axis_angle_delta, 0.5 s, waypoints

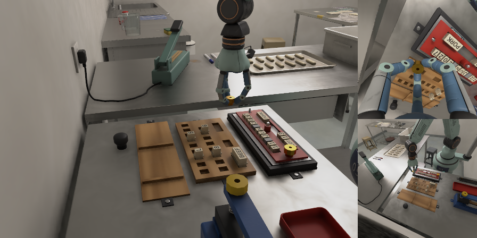R 358 -242 76, 1 1 -100, -17 98 0, 20, tips 0 -17 146, 16 10 146, -16 9 146. Base. Camera 560 527 420, -6 -89 -46, -100 8 -3

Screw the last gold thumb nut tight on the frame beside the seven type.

position: -6.1 -0.5 -0.7; rotation: 0.00 0.02 1.00 21.4; gripper: 0.5; thumb: 0.0 1.0 -0.5; index: -1.4 -1.0 -0.8; middle: 1.2 -0.6 -0.6
